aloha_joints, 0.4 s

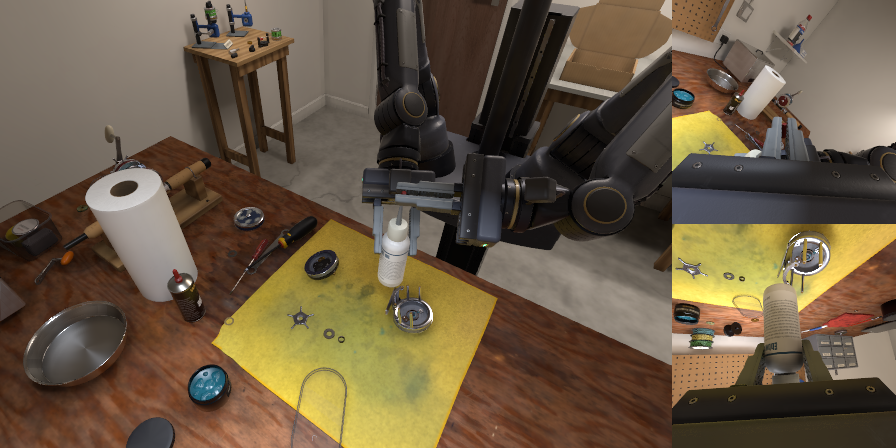R joints -33 25 -10 114 48 -6 -62, 535 -1 168, 70 40 -59, -49 87 0, 42. L joints -5 27 -1 101 86 56 86, 536 2 276, 34 -94 -8, -75 -32 57, 6. Torso joints 529. Base. Camera 913 147 594, -60 -41 -69, -56 83 0
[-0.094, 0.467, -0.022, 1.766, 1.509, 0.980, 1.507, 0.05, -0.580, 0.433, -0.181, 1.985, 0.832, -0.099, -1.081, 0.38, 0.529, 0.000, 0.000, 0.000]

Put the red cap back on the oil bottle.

[-0.103, 0.445, -0.016, 1.789, 1.513, 0.939, 1.265, 0.00, -0.580, 0.432, -0.180, 1.985, 0.831, -0.099, -1.081, 0.33, 0.529, 0.000, 0.000, 0.000]
